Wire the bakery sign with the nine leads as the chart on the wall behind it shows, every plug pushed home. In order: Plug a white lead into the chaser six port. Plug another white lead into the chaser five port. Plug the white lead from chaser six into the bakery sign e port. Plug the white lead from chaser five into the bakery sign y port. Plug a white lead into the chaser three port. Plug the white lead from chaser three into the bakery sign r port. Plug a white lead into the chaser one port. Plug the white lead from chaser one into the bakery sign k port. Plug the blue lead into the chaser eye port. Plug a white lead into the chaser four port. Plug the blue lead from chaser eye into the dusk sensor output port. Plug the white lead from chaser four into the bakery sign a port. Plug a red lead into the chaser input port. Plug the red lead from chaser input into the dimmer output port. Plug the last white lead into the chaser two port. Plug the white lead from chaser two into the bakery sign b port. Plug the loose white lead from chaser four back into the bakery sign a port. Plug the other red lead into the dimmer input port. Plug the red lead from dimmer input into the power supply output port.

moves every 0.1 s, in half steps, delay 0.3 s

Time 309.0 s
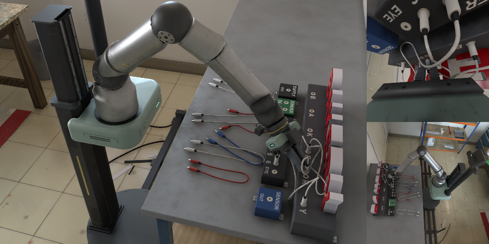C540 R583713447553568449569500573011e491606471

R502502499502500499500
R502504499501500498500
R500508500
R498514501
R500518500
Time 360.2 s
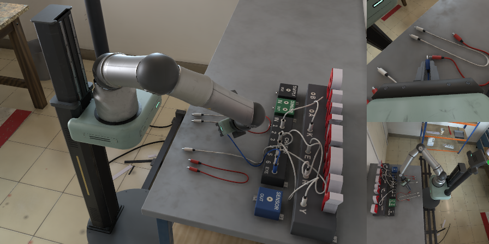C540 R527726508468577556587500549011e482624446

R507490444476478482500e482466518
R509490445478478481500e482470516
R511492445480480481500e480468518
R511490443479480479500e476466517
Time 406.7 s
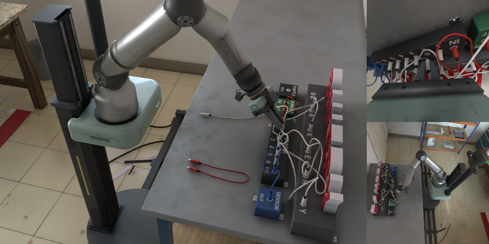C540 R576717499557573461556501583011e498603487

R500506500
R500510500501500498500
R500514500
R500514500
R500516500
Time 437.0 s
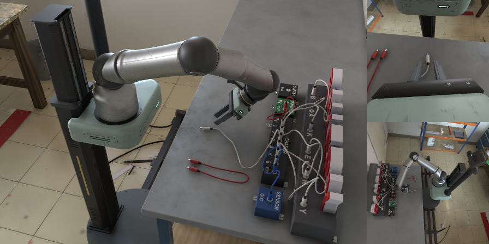C540 R521722517430571505506500600030e506627467

R466530499
R465532502500502500500
R476530503500502500500e501516489
R488526501
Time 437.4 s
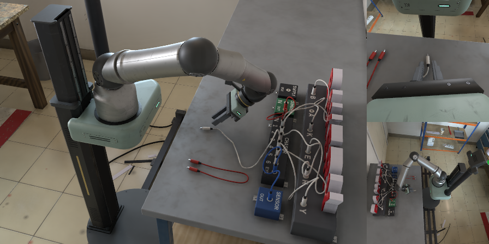C540 R518725517430571505507500600021e506628467

R496516499
R498508501
R500504500
hold
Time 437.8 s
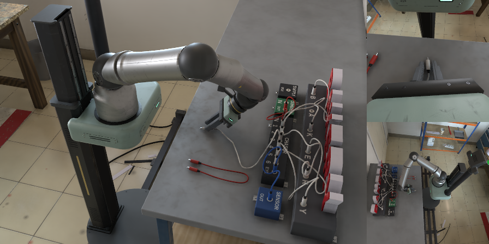C540 R513731517429571506508500600021e506631465

R500500500500500500479
hold
hold
hold
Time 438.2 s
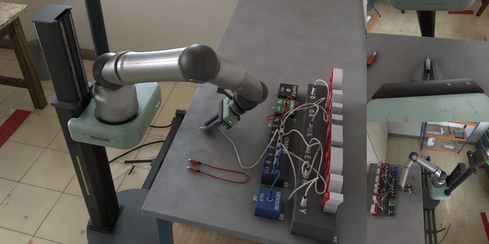C540 R513732517429571506508500600021e507631465

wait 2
R504480499499502496500
R510458499499504490500
R520436498499508482500
R532422497497510476500e444424500
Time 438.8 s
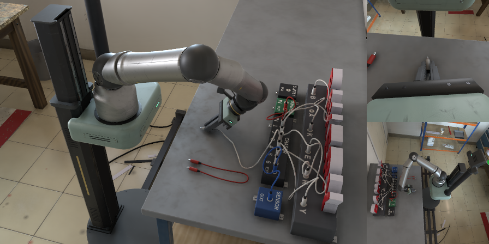C540 R513732517429571506508500600011e507631465

R542420494496512470500e440426503
R548426494495514468500
R552432493493514469500
R554434491493514469500
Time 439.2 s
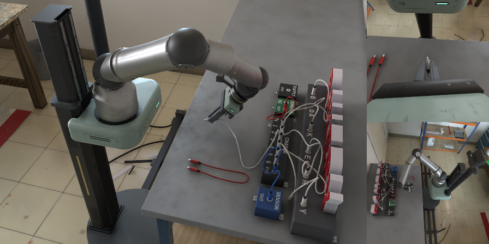C540 R517719517440579508513500599011e498618465

R554434491493514467500e446444524
R554434491491514467500e447450526
R554434493489514468500e453452532
R554438493489514468500
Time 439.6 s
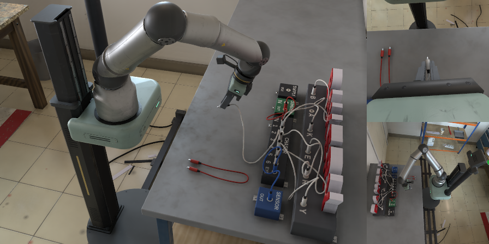C540 R529704515462592509524500597010e485603469

R556444492489514468500
R560450493489514468500
R563456494487512468500
R563460494485512469500
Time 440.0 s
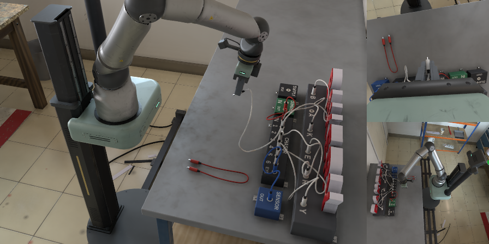C540 R540689513487599504534500594010e475592475

R563460496485514469500e494484537
R562462497485514469500
R561462495483514471500
R563462494482514472500
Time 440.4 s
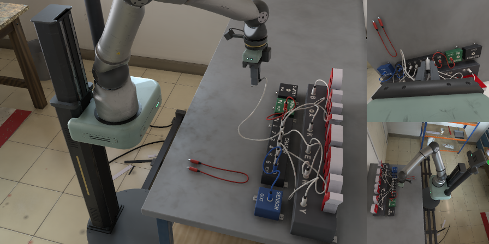C540 R554679512510599495544500590010e470586485

R566464500481514470500
R568468505481514470500
R576478518480512473500e547514526
R585490530480512474500e569528524
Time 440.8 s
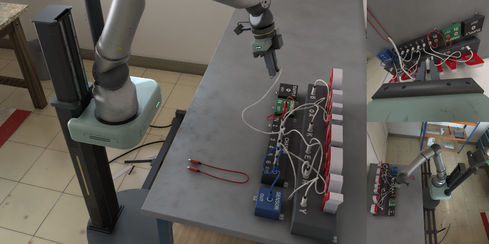C540 R568671511530593480553500585010e471583493

R586508544483512478500e582540531
R578526555487508483500
R566552550488506489500
R553574539491504490500
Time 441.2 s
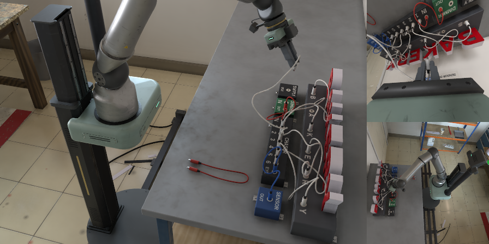C540 R585665514546581464562500579010e481586499

R534592525
R516600512497500497500e550548508
R505608503e546546501
R500606500500500500500e542544502
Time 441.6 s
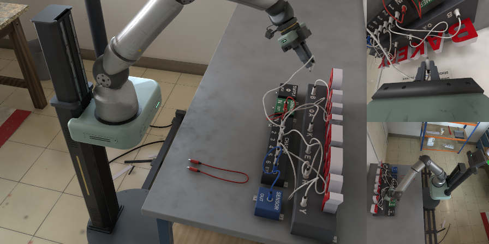C540 R600675525551573455566500575010e499598507

R500600500
R505592494
R515562487
R522528481
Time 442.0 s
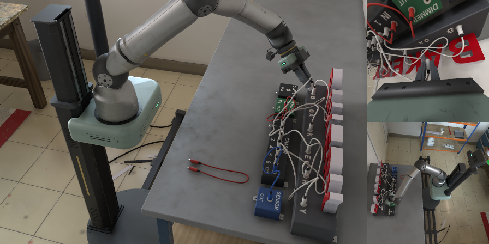C540 R602698526552572454566500575010e509608509

R518508482
R510502491
hold
hold
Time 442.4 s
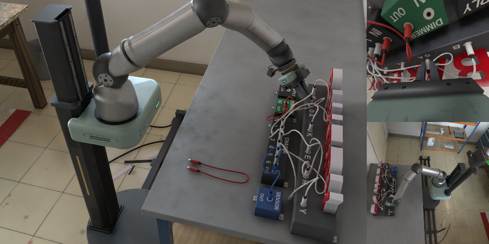C540 R605712524552572454566500575010e515615509

hold
R500504500
R500510500
R500514500
R500514500
